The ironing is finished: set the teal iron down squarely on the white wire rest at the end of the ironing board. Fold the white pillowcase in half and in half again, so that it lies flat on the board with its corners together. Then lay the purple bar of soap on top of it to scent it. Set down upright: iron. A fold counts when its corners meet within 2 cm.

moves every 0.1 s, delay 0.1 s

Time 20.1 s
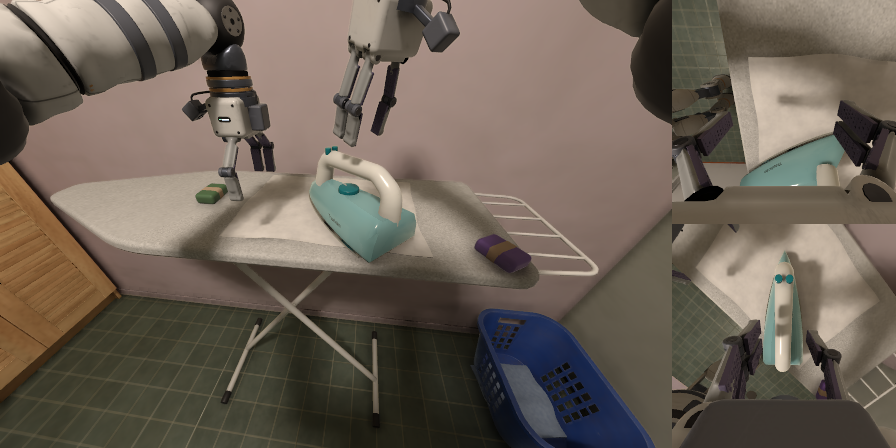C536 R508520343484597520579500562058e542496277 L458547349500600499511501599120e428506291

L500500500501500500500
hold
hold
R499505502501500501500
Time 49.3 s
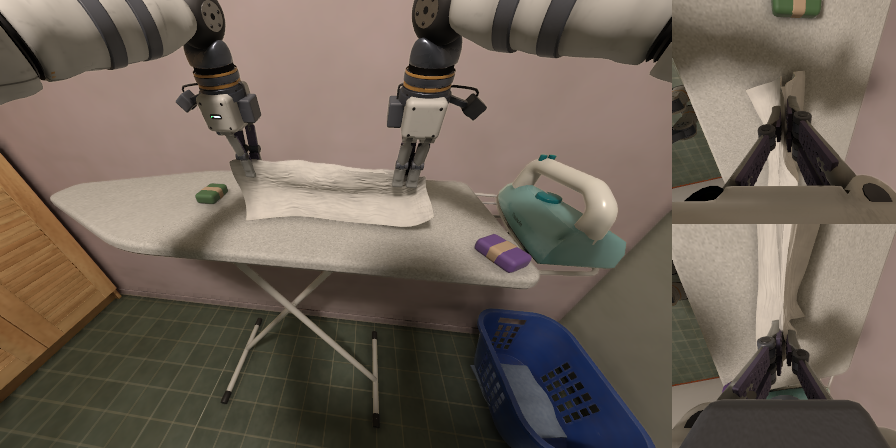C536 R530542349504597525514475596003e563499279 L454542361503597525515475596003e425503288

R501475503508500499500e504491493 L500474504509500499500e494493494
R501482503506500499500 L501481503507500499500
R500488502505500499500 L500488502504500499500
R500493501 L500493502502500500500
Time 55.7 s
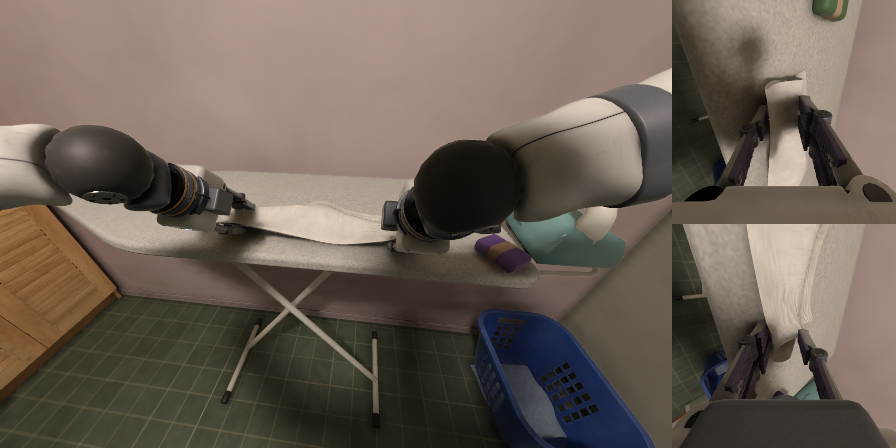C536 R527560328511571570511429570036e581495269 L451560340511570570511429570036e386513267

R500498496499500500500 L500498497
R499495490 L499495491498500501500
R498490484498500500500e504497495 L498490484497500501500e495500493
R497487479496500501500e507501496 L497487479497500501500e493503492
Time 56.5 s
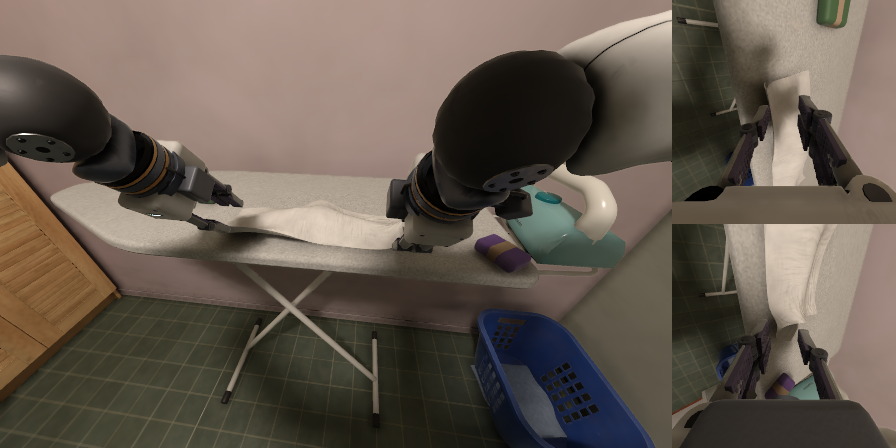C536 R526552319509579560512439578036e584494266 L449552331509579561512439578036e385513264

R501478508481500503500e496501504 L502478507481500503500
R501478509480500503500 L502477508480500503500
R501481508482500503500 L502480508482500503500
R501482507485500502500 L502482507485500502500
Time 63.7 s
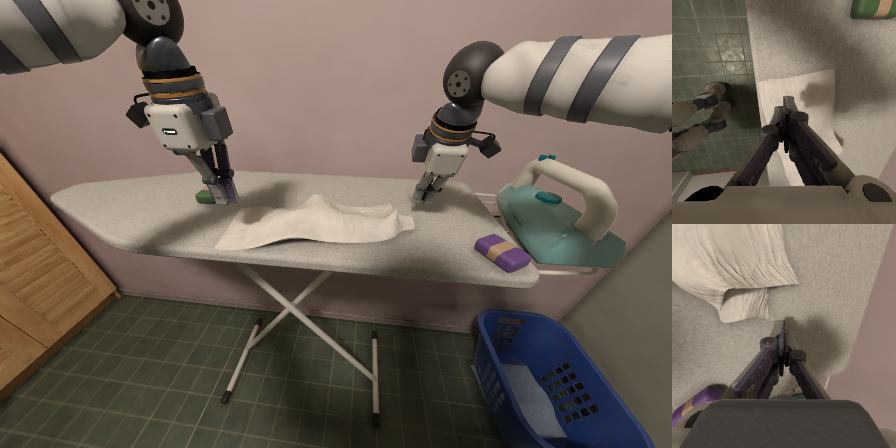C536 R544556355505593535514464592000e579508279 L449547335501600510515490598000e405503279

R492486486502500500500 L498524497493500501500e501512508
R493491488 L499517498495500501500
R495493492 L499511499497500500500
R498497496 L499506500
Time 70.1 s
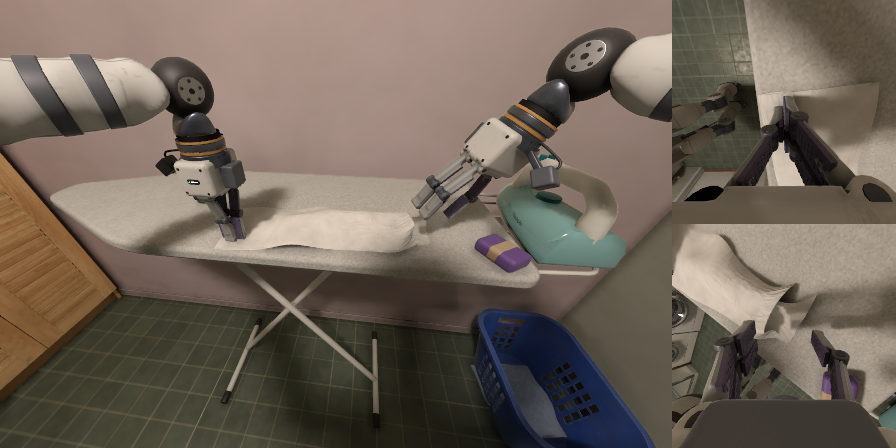C536 R544552335454588514586539534070e599512267 L449565334500600500515500599000e405511283

R498501500494513511500
R498500500494514511500
R498500500494514511500
R498501500493514510500
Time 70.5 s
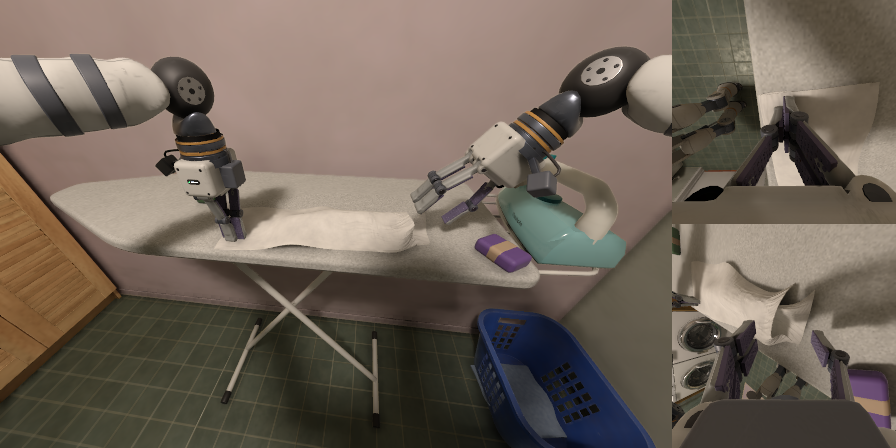C536 R543552335444581517583555513070e602514265 L449565334500600500515500599000e405511283

R498501500493514511500
R498501500494514511500
R498501500494514511500e511510491
R498501500494514511500
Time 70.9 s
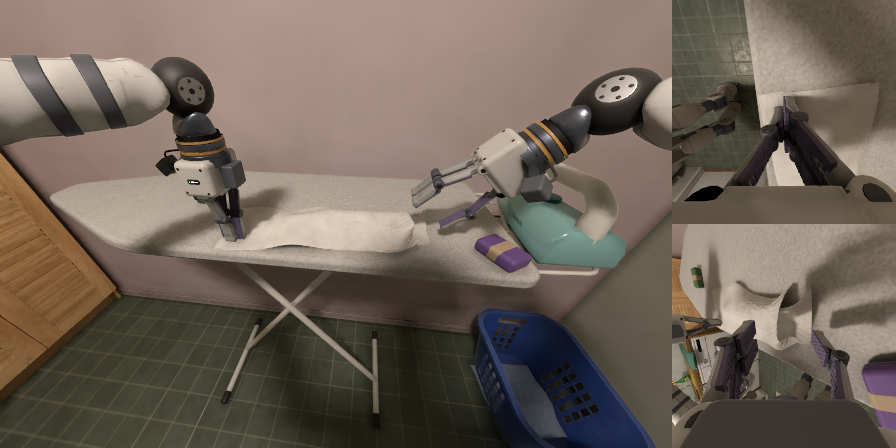C536 R542553335436573522574567491070e606517262 L449565334500600500515500599000e405511283

R494504502495511509500
R490508503496508507500
R488511505498505504500
R489510504
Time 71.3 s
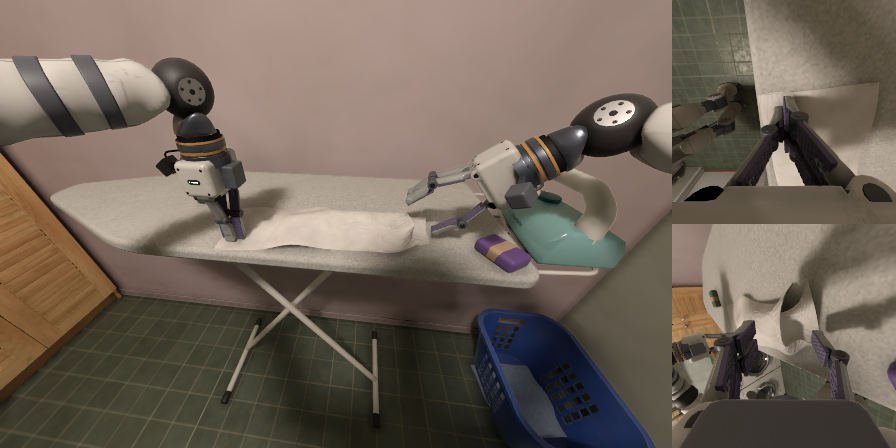C536 R539555336431567527563574476070e609520260 L449565334500600500515500599000e405511283

R493506503
R497502501500500500500
hold
hold
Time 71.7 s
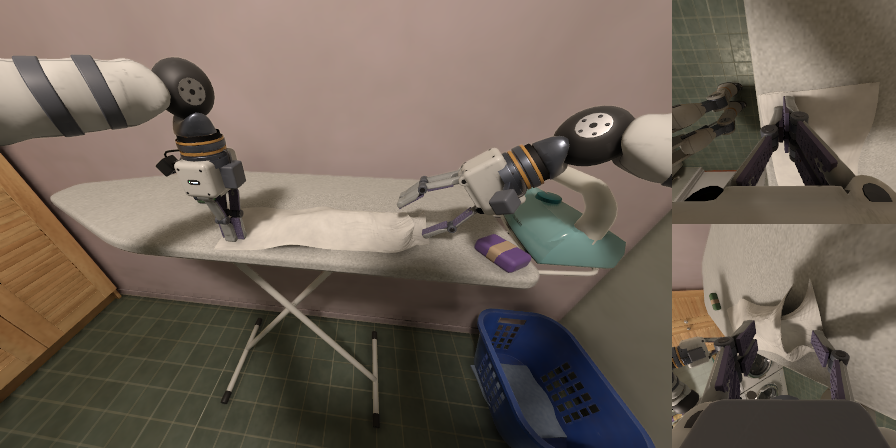C536 R536557337431567528562574475070e608520261 L449565334500600500515500599000e405511283

R500500500500500500475
hold
hold
hold
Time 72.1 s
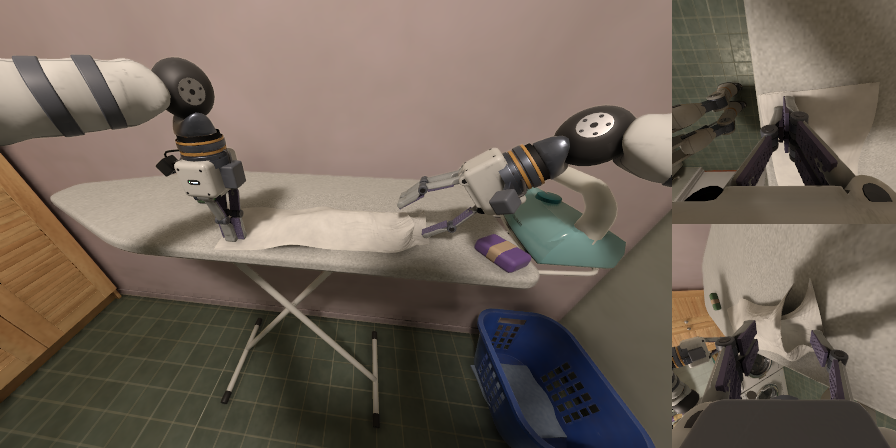C536 R536557337431567528562575475061e608520261 L449565334500600500515500599000e405511283

hold
hold
R498501502
R493501503
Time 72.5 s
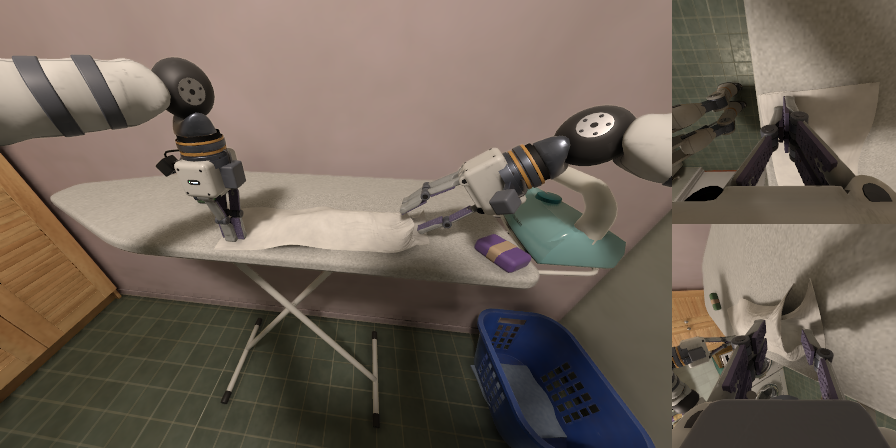C536 R536557337431567528562575475045e608520261 L449565334500600500515500599000e405511283

R489501504
R487500505
R487500506
R488500506
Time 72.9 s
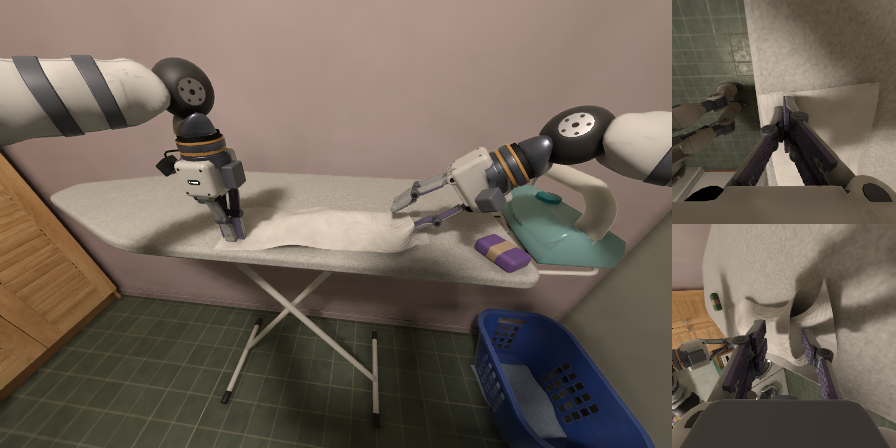C536 R532557339431567528562574475045e606520264 L449565334500600500515500599000e405511283

R492500504
R496500501
hold
hold
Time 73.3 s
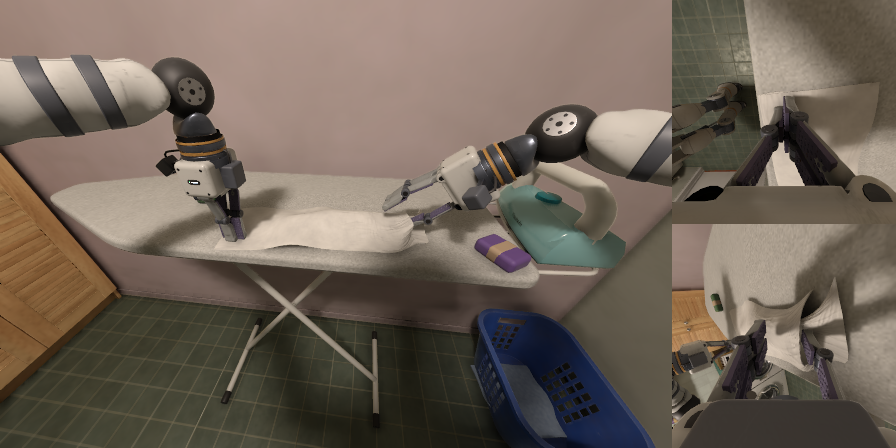C536 R529557340431567528562574475045e603519266 L449565334500600500515500599000e405511283

hold
R500500501500499500460
R500500501500499500460
R500501500499500500460
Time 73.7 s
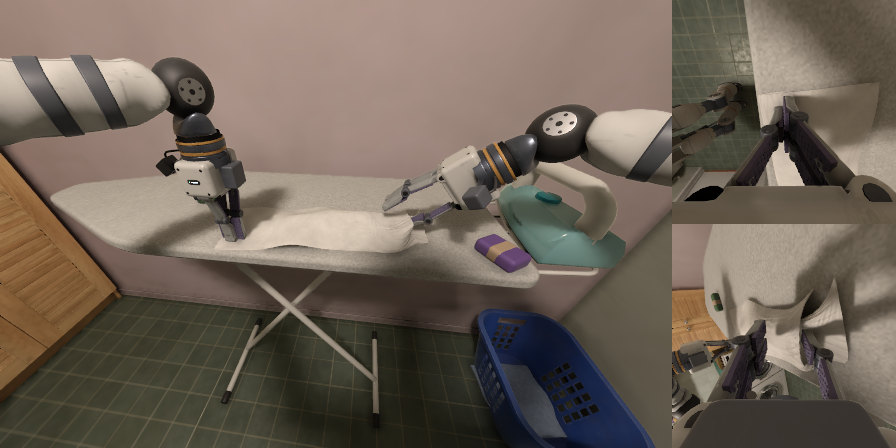C536 R529557340431567527562574475045e603519266 L449565334500600500515500599000e405511283

hold
R500500500500500500466
hold
hold
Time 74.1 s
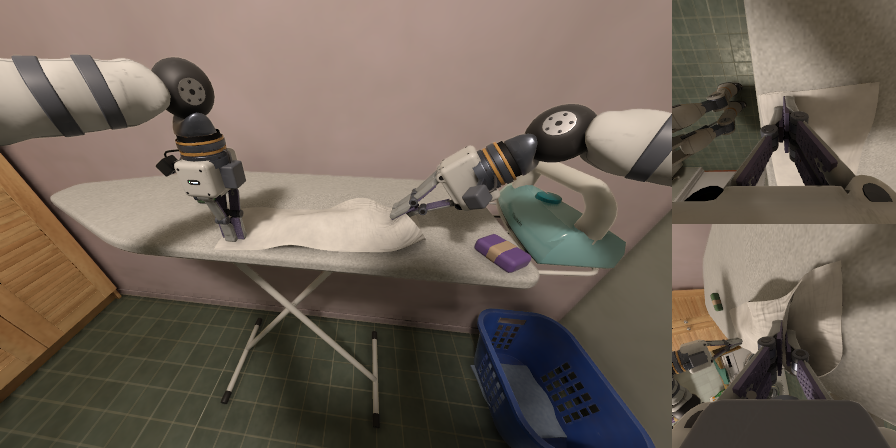C536 R529557340431567527562574475002e603519266 L449565334500600500515500599000e405511283

hold
hold
hold
hold
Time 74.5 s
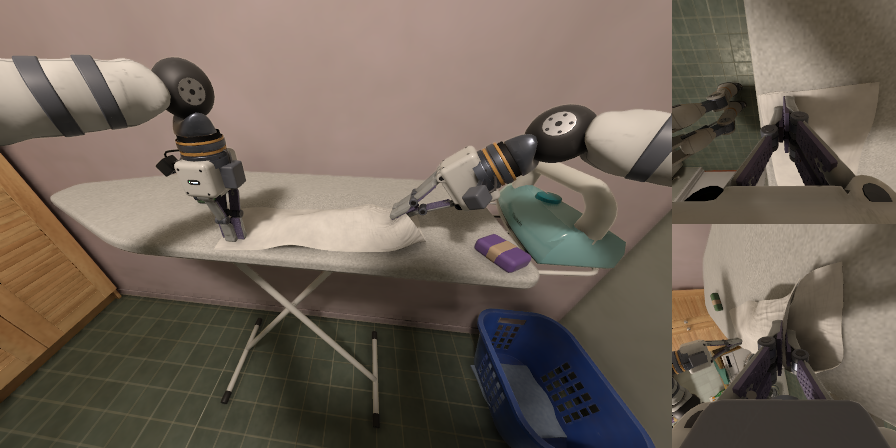C536 R529557340431567527562574475002e603519266 L449565334500600500515500599000e405511283

hold
hold
hold
hold
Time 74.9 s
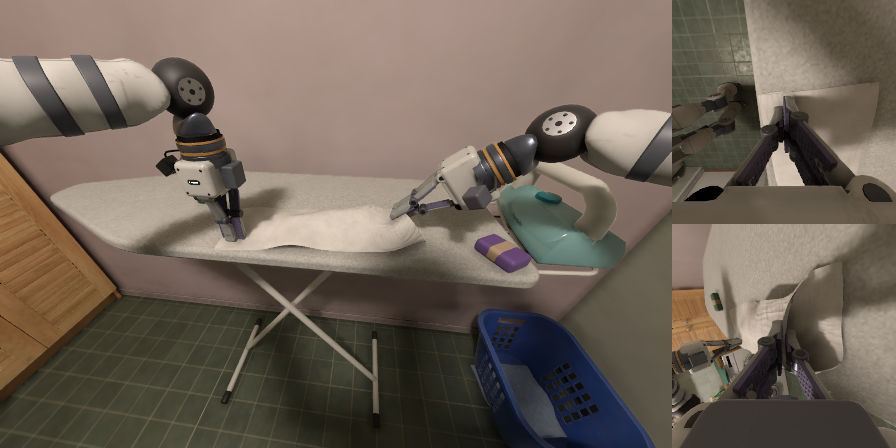C536 R529557340431567527562574475002e603519266 L449565334500600500515500599000e405511283

hold
hold
R503500496500501500500
R506501491501502501500
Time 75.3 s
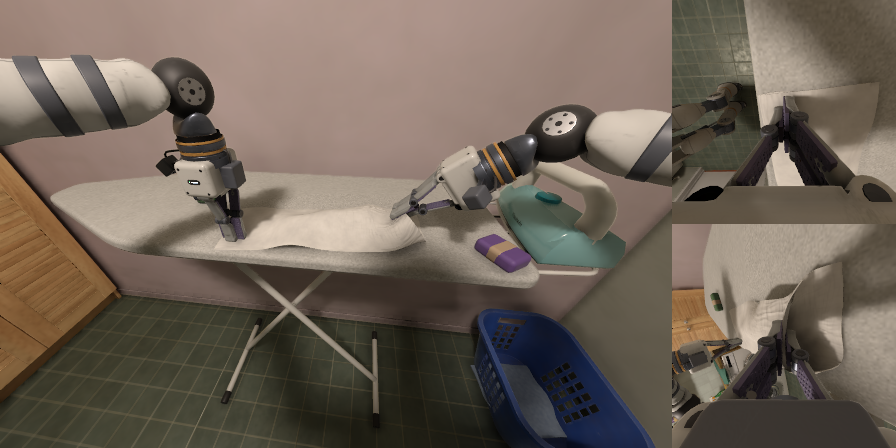C536 R529557340431567527562574475002e603519266 L449565334500600500515500599000e405511283

R509501487501502502500
R510501485501502502500
R510500485500503502500
R510501485500503502500
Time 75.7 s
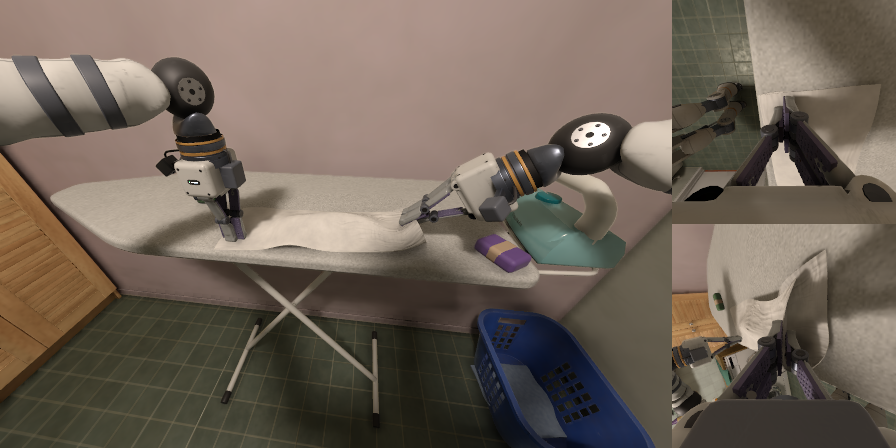C536 R533558334430565531559576474002e608519260 L449565334500600500515500599000e405511283

R510501485501502502500
R510501485501502502500e513508482
R509501487500502501500e511507484
R507501489500502501500
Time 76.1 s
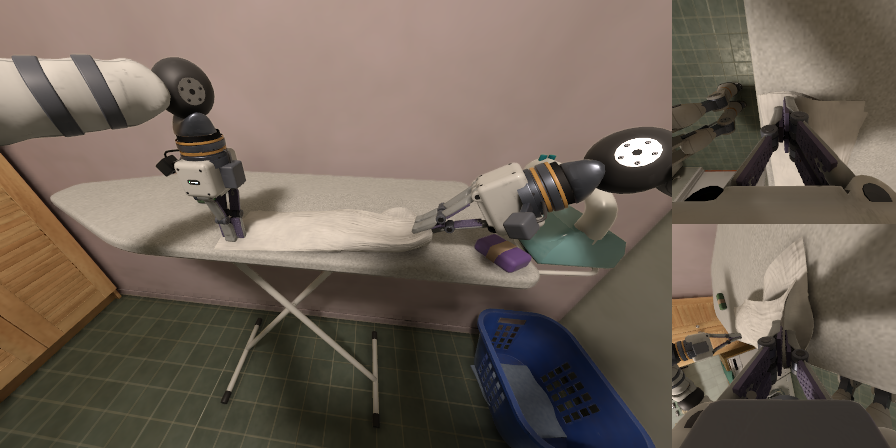C536 R537558328430562535556578473002e614521252 L449565334500600500515500599000e405511283

R504500494
hold
hold
hold
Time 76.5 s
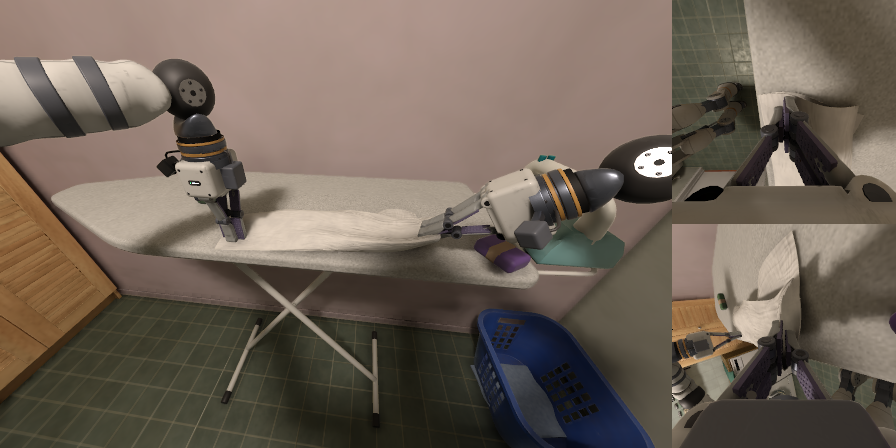C536 R538558326430561536555579472002e616523249 L449565334500600500515500599000e405511284

hold
hold
hold
hold
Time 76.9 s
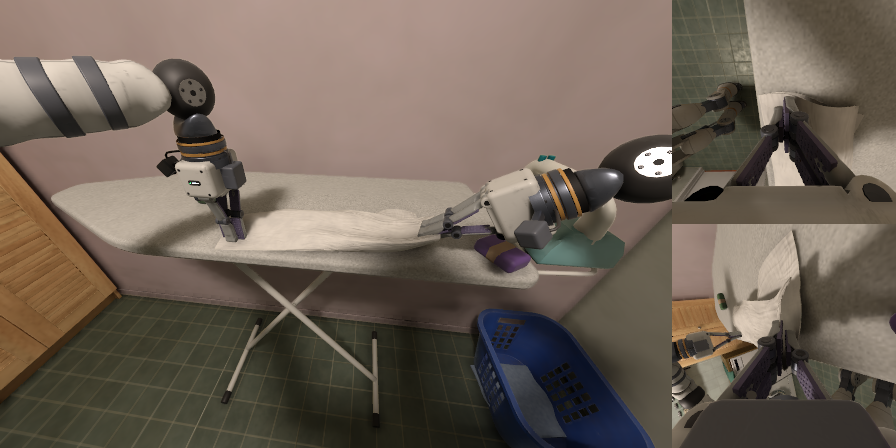C536 R538558326430561536555579472002e616523249 L449565334500600500515500599000e405511284

hold
hold
hold
hold
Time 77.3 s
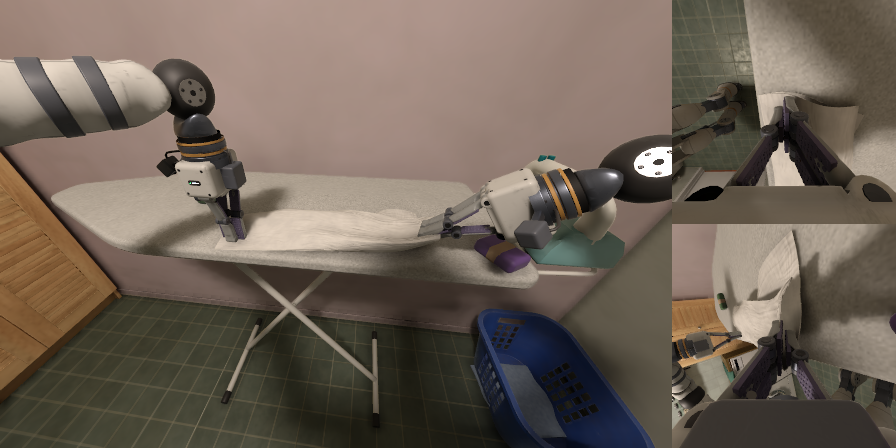C536 R538558326430561536555579472002e616523249 L449565334500600500515500599000e405511284

hold
hold
hold
hold
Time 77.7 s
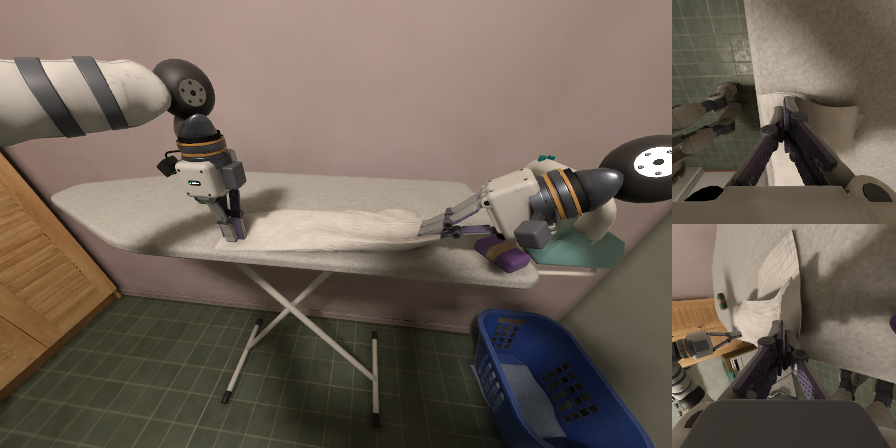C536 R538558326430561536555579472002e616523249 L449565334500600500515500599000e405511284

hold
hold
hold
hold
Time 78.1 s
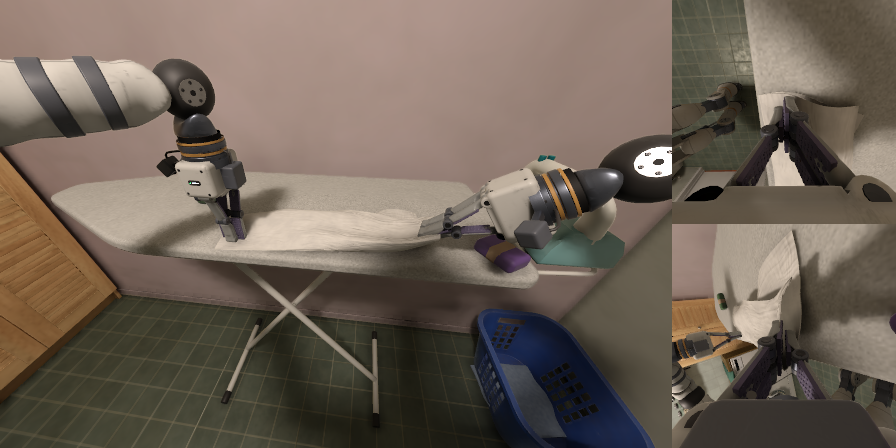C536 R538558326430561536555579472002e616523249 L449565334500600500515500599000e405511284

hold
hold
hold
hold
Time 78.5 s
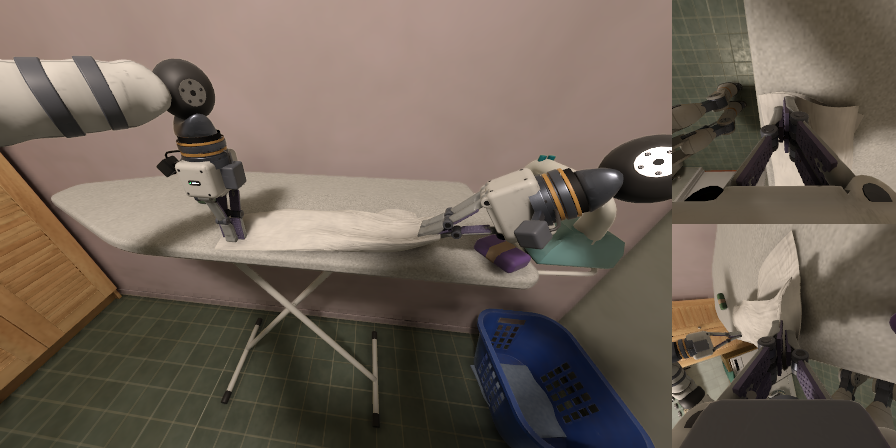C536 R538558326430561536555579472002e616523249 L449565334500600500515500599000e405511284

hold
hold
hold
hold
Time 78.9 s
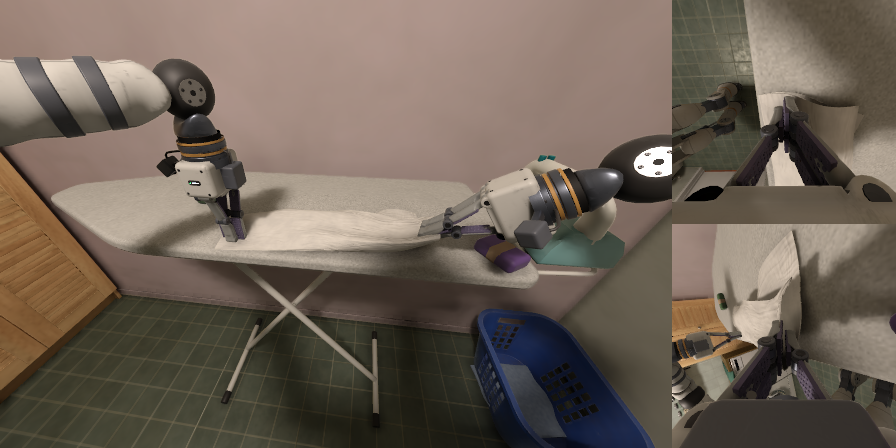C536 R538558326430561536555579472002e616523249 L449565334500600500515500599000e405511284

hold
hold
hold
hold
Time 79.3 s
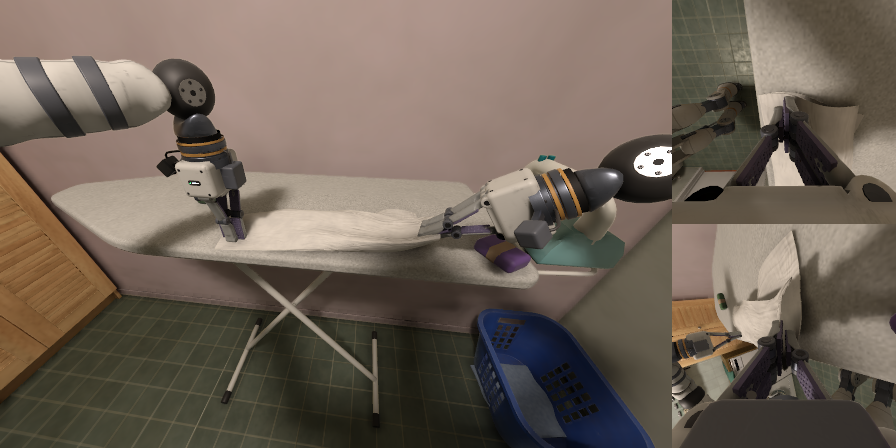C536 R538558326430561536555579472002e616523249 L449565334500600500515500599000e405511284

hold
hold
hold
hold
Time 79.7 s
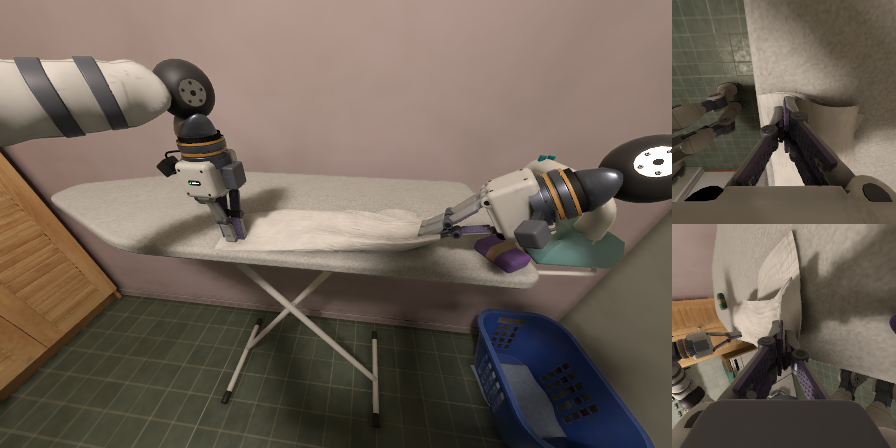C536 R538558326430561536555579472002e616523249 L449565334500600500515500599000e405511284

hold
hold
hold
hold
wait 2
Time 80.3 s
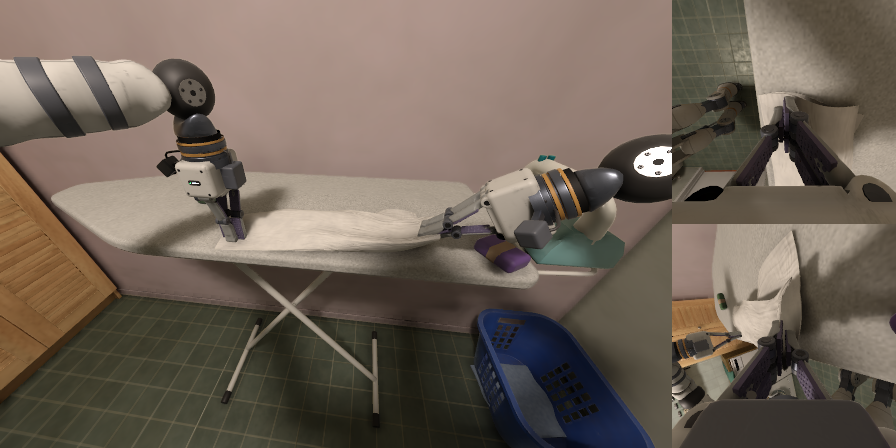C536 R538558326430561536555579472002e616523249 L449565334500600500515500599000e405511284

hold
hold
hold
hold
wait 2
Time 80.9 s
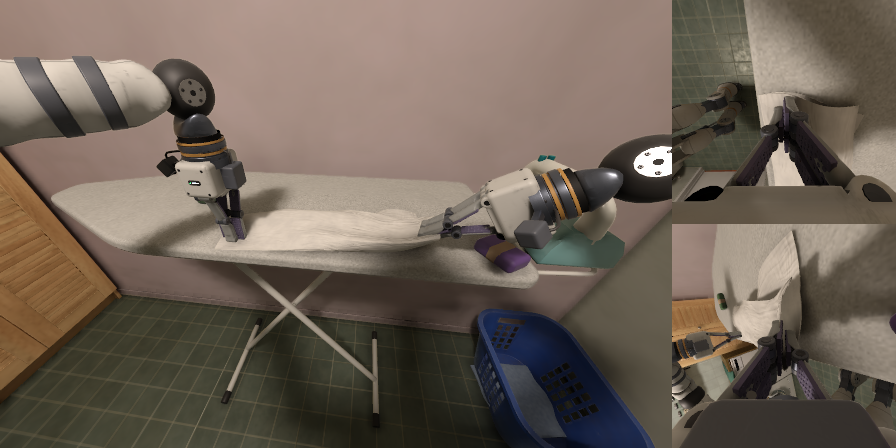C536 R538558326430561536555579472002e616523249 L449565334500600500515500599000e405511284

hold
hold
hold
hold
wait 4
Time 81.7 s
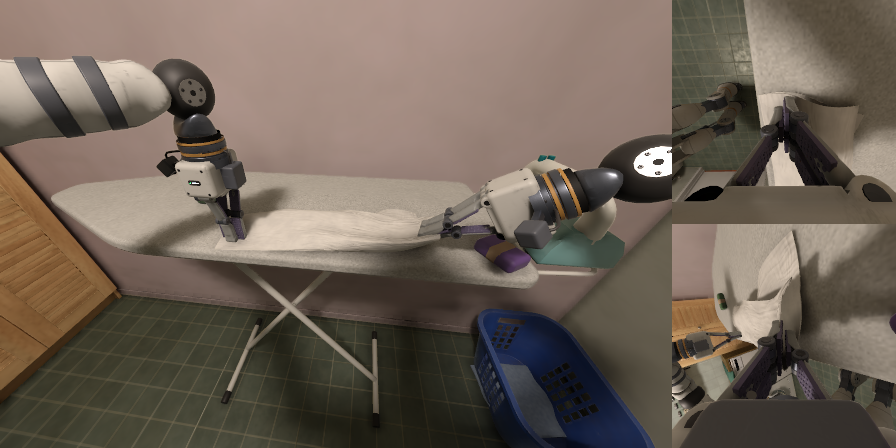C536 R538558326430561536555579472002e616523249 L449565334500600500515500599000e405511284

hold
hold
hold
hold
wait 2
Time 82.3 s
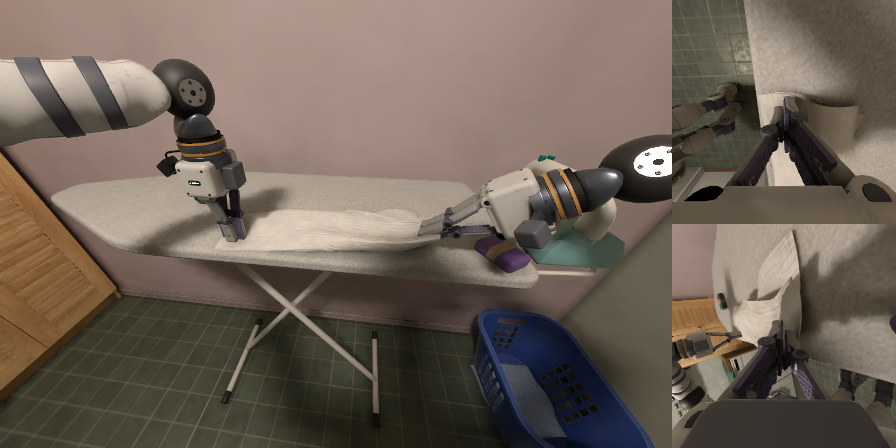C536 R538558326430561536555579472002e616523249 L449565334500600500515500599000e405511284

hold
hold
hold
hold
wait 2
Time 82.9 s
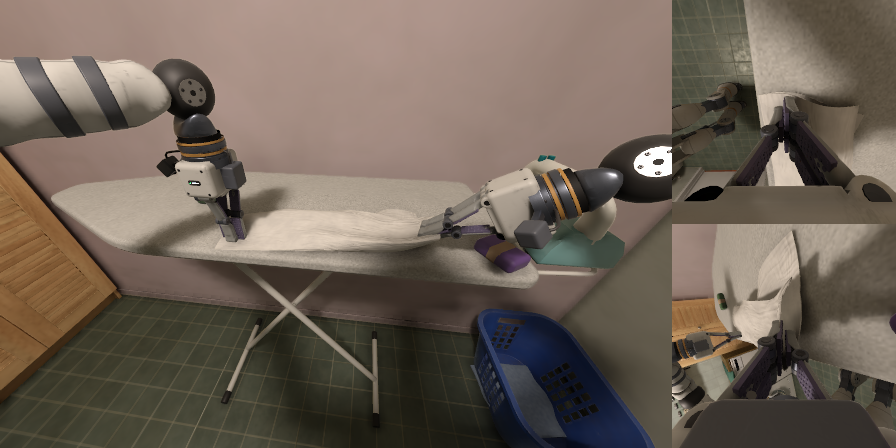C536 R538558326430561536555579472002e616523249 L449565334500600500515500599000e405511284

hold
hold
hold
hold
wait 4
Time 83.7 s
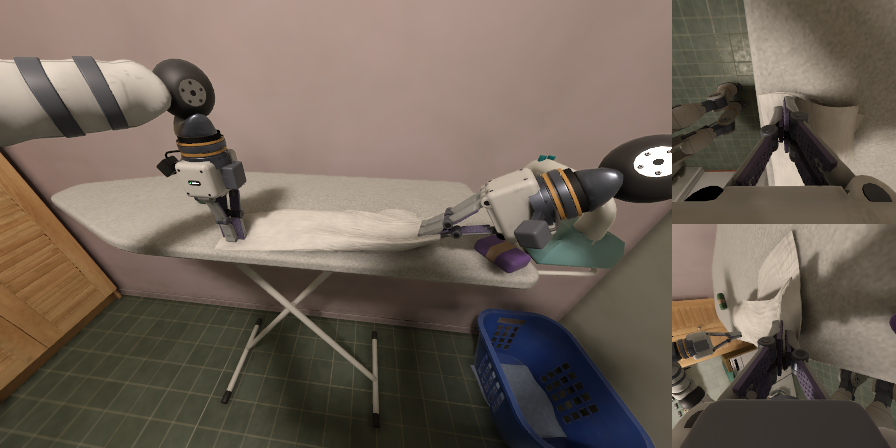C536 R538558326430561536555579472002e616523249 L449565334500600500515500599000e405511284

hold
hold
hold
hold
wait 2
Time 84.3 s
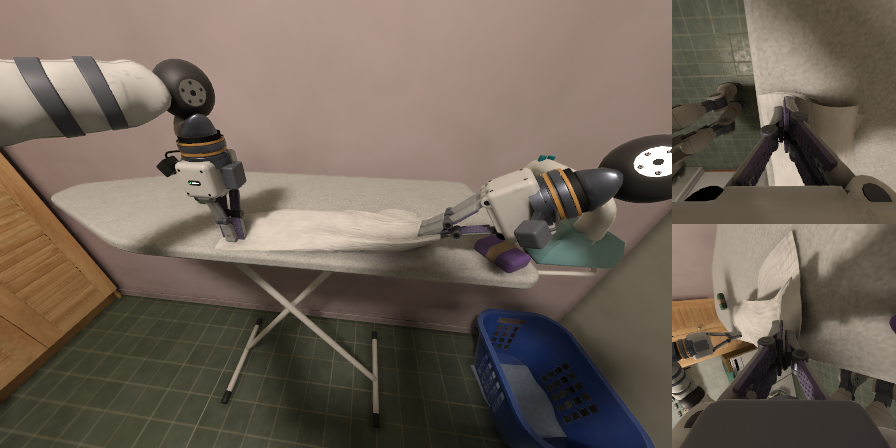C536 R538558326430561536555579472002e616523249 L449565334500600500515500599000e405511284

hold
hold
hold
hold
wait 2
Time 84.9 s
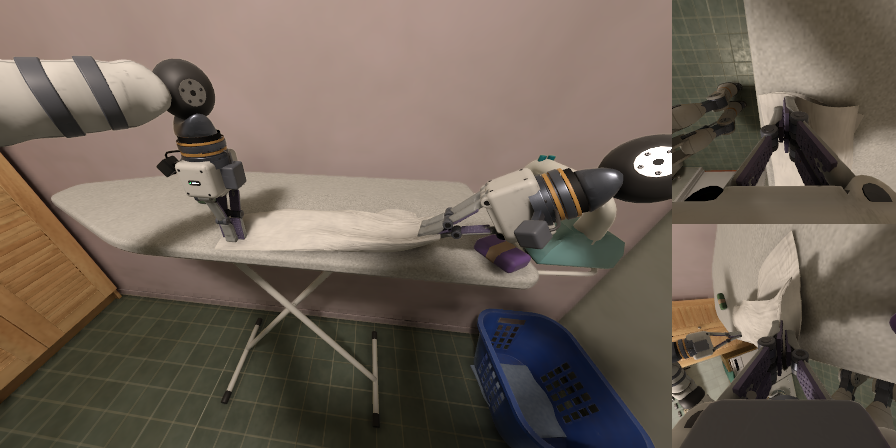C536 R538558326430561536555579472002e616523249 L449565334500600500515500599000e405511284

hold
hold
hold
hold
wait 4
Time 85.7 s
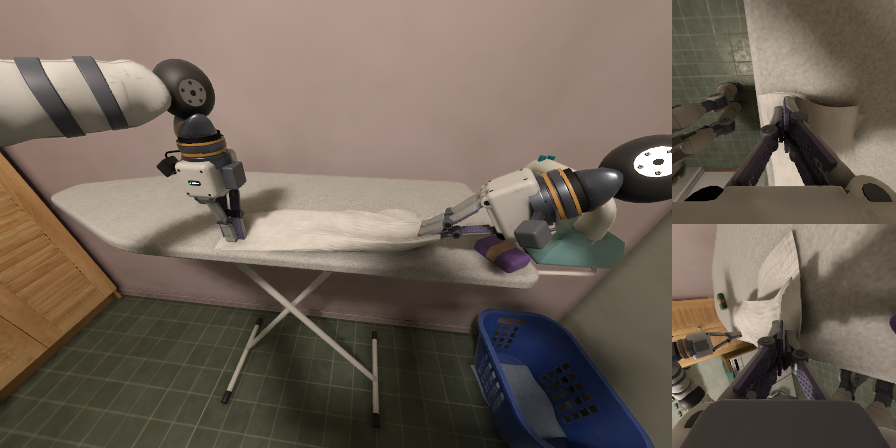C536 R538558326430561536555579472002e616523249 L449565334500600500515500599000e405511284

hold
hold
hold
hold
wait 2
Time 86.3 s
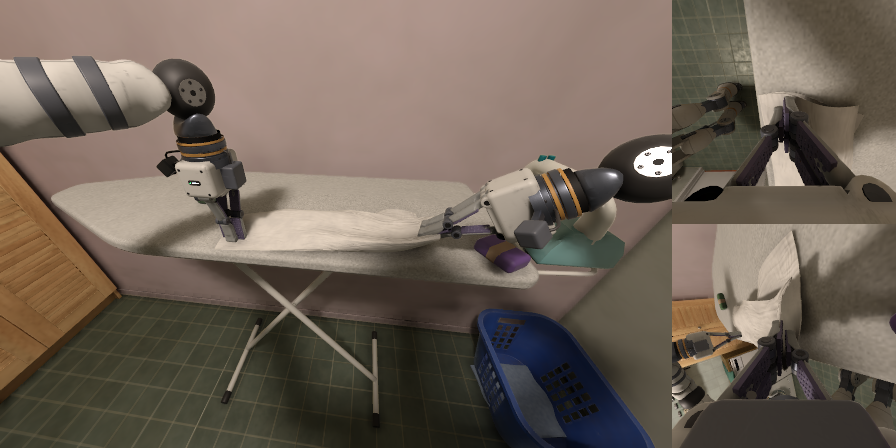C536 R538558326430561536555579472002e616523249 L449565334500600500515500599000e405511284

hold
hold
hold
hold
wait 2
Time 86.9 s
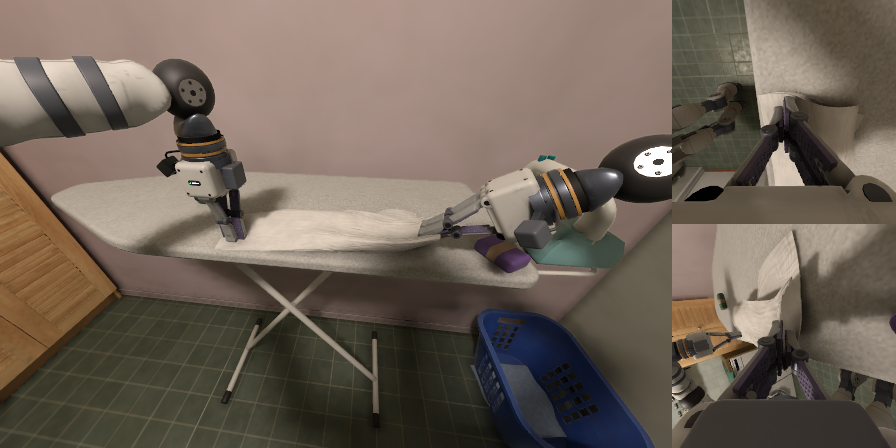C536 R538558326430561536555579472002e616523249 L449565334500600500515500599000e405511284

hold
hold
hold
hold
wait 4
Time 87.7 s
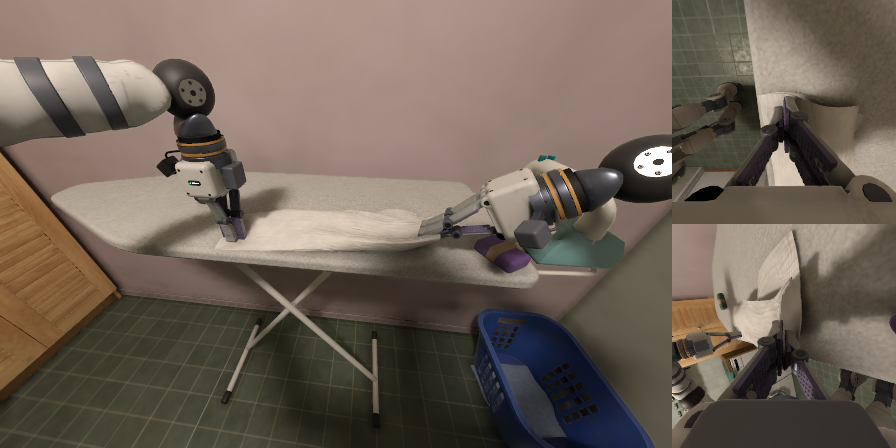C536 R538558326430561536555579472002e616523249 L449565334500600500515500599000e405511284

hold
hold
hold
hold
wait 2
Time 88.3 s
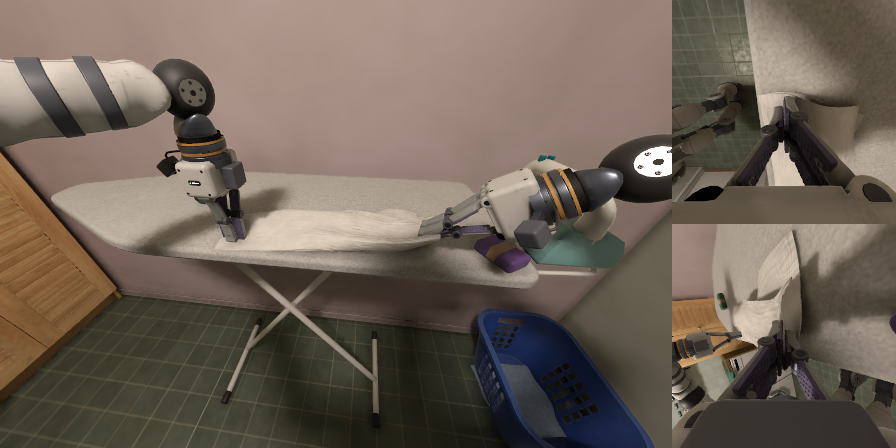C536 R538558326430561536555579472002e616523249 L449565334500600500515500599000e405511284

hold
hold
hold
hold
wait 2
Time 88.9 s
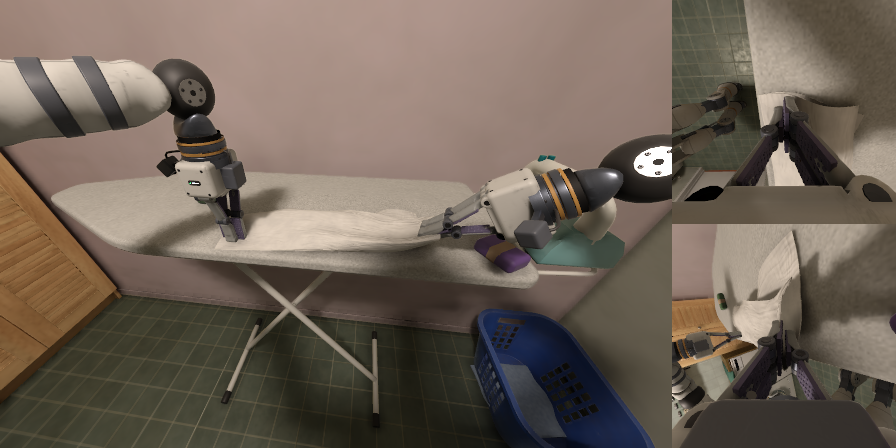C536 R538558326430561536555579472002e616523249 L449565334500600500515500599000e405511284

hold
hold
hold
hold
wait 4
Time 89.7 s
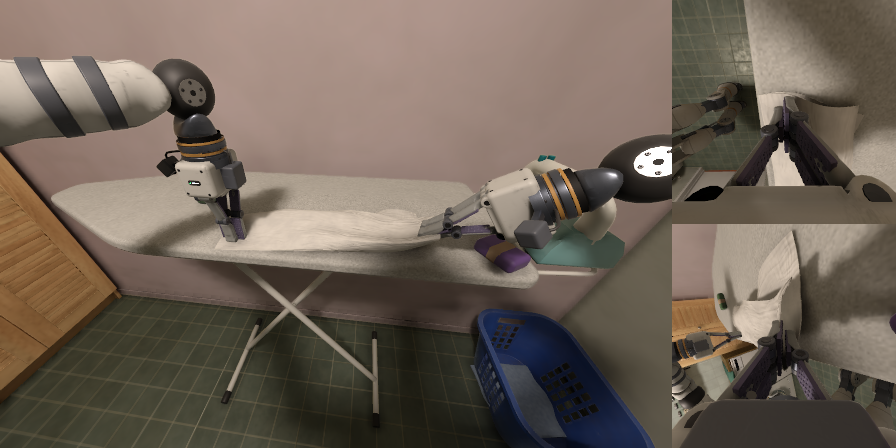C536 R538558326430561536555579472002e616523249 L449565334500600500515500599000e405511284

hold
hold
hold
hold
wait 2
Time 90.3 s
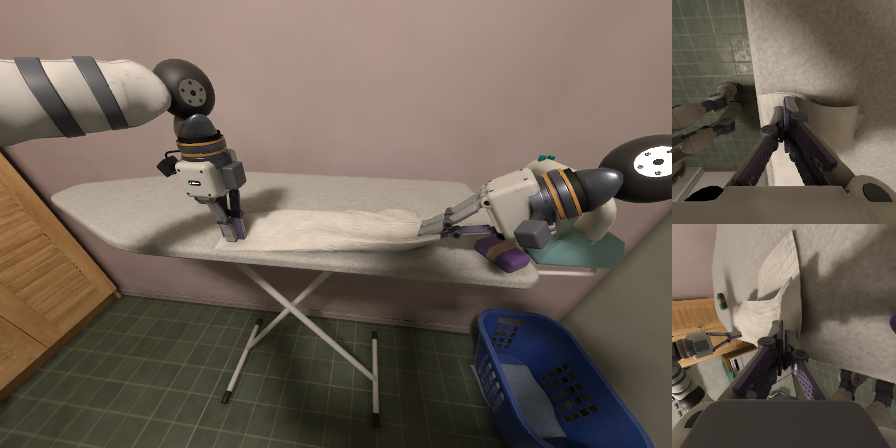C536 R538558326430561536555579472002e616523249 L449565334500600500515500599000e405511284

hold
hold
hold
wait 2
R500501506
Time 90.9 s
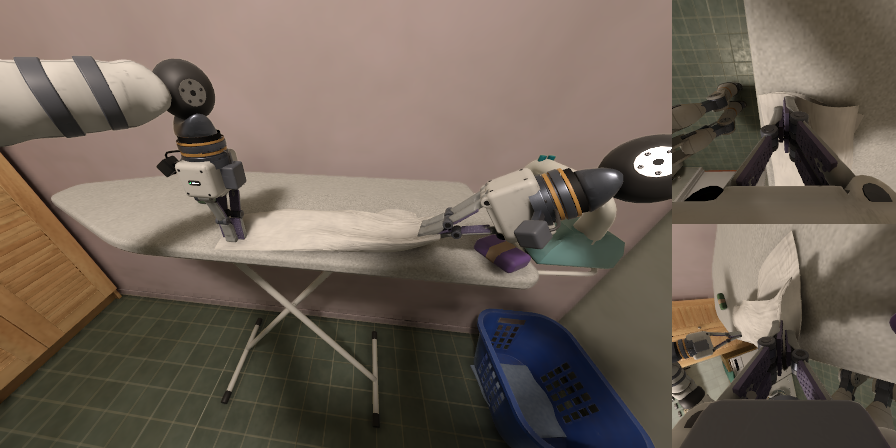C536 R538558326430561536555579472002e616523249 L449565334500600500515500599000e405511284

R500502513499499499500
R499503518499498499500
R499504520500498498500
R499507519
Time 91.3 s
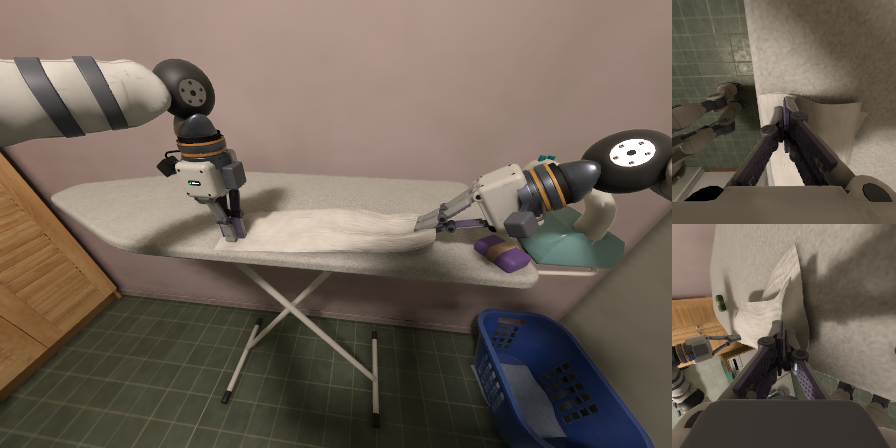C536 R538559331430563534556578473002e614523253 L449565334500600500515500599000e405511284

R499507517500499499500
R500507513500498499500
R500505510
R500503506
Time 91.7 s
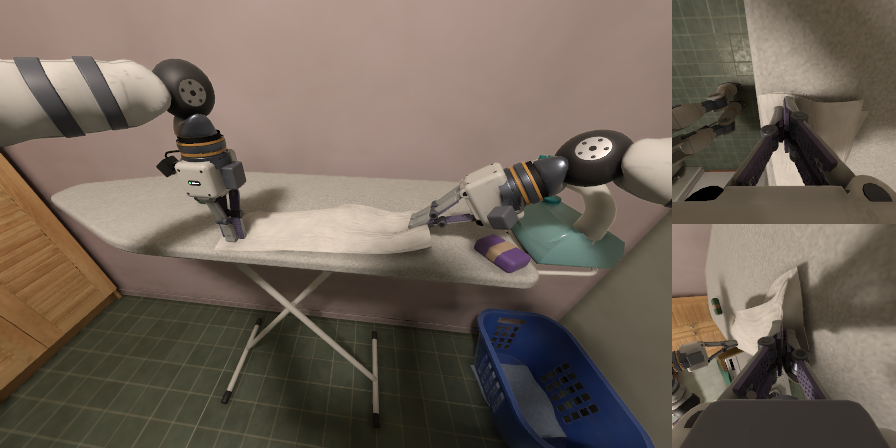C536 R538562338430564531558577474002e610523259 L449565334500600500515500599000e405511283

R500501503500500500500
hold
R500500500
hold
hold
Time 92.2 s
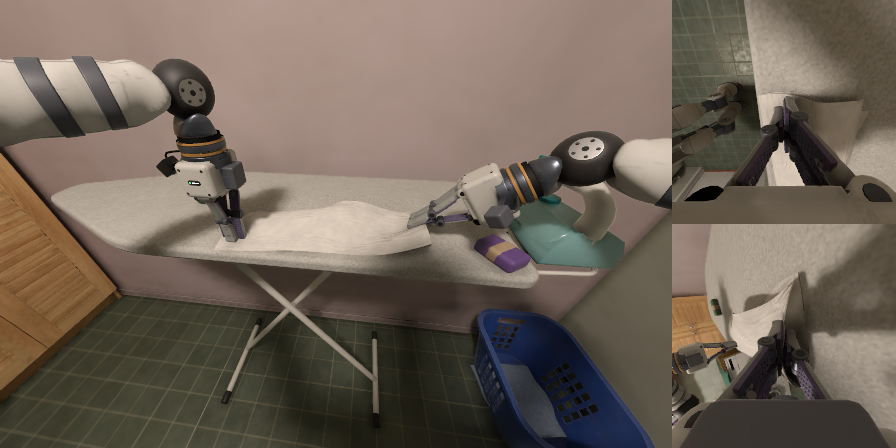C536 R538563339430564531559577474002e609523261 L449565334500600500515500599000e405511284

hold
hold
R500499501499500499518 L500494501
R500497501499501499500 L502486504
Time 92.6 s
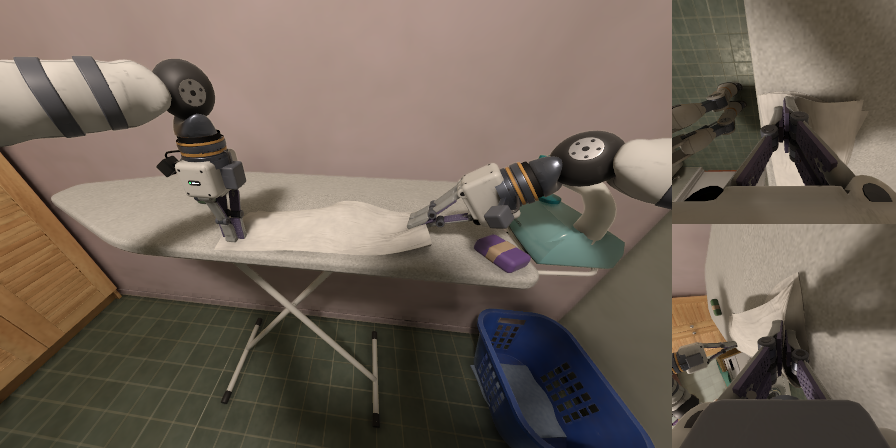C536 R538563339430564531559577474002e609523261 L449565334500600499515501599000e405511284

R499496502499502498500 L507481516e518496509
R499497504499502498500 L512483528e530499516
R498499510499504498500 L515492538
R497499516499505497500 L516499542
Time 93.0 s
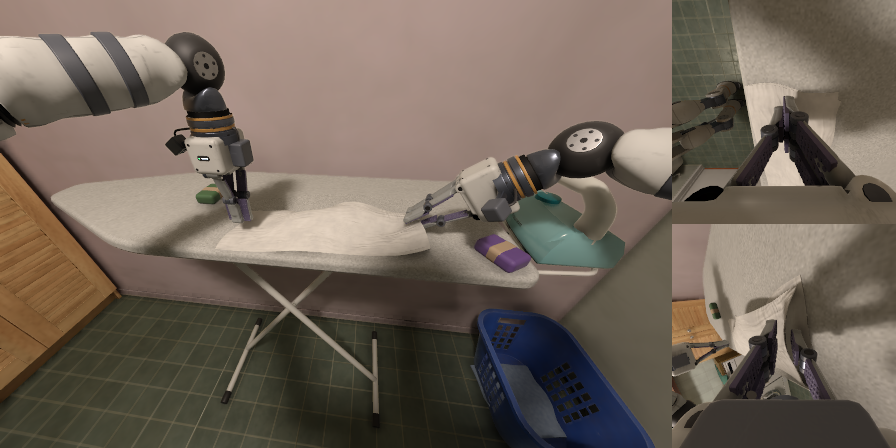C536 R538561340433566532560575471020e608522262 L452558342500600499515501599000e412509287

R497500519498506497500 L512510532
R497500519498506497500 L506517518
R497500515499506497500 L502519508
R498500510500504498500 L500516503
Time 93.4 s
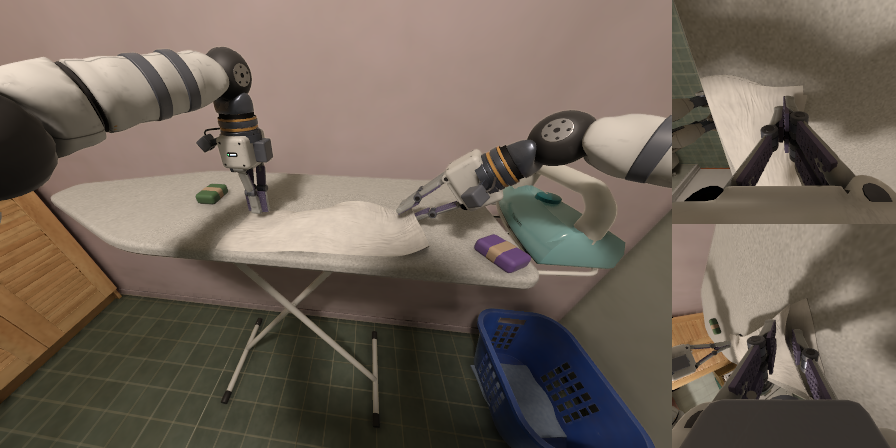C536 R536561348438570535560571464020e603518266 L456562353500600498515502599000e427513294

R500500505500502499500 L500509502
R500500502
hold
hold
